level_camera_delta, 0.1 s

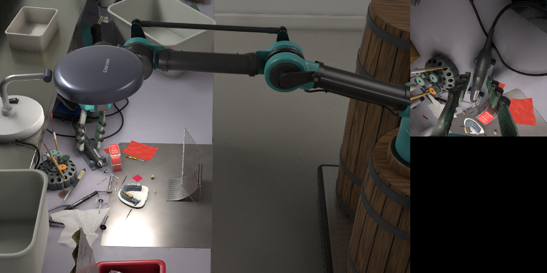R -313 1252 1488, -18 95 -27, 79 30 53, 40. Camera 1294, 1 64 77, 100 -1 0

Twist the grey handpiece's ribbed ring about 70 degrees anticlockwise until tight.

R501499500
